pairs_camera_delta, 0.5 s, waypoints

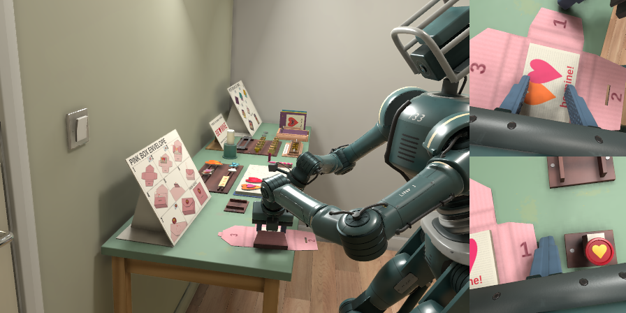R 119 187 1416, -52 79 32, 9 -32 94, 0. L 105 223 1269, 0 68 73, 100 6 -6, 55. Base. Camera 597, 4 -96 -29

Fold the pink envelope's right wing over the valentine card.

R: position x=-3 y=+4 z=-10 rotation rx=-0.2 ry=-0.2 rz=+0.1 | L: position x=+0 y=+7 z=+2 rotation rx=-0.4 ry=-0.2 rz=+0.2 | base forward=+0 left=+0 turn_left=+0.0
